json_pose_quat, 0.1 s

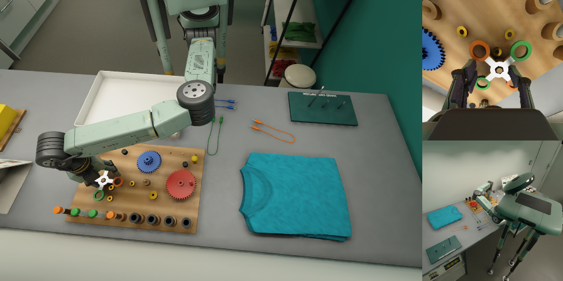R 578 -475 46, 0 0 -100, 36 -93 0, 64. Base. Camera 875 -183 720, -42 14 -90, 33 95 0
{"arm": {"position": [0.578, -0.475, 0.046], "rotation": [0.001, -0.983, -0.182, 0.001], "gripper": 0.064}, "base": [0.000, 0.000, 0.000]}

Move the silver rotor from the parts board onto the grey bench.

{"arm": {"gripper": 0.025}}
